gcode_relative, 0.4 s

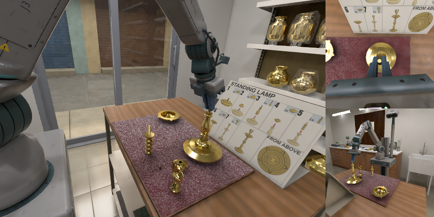R 640 -13 226, 41 3 -91, 5 -100 -1, 9. Camera 197 -387 447, 49 77 -40, 85 -52 6

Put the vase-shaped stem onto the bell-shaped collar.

G91 G1 X2.4 Y1.0 Z-5.0 A0.0 B0.0 C0.0 S0.0
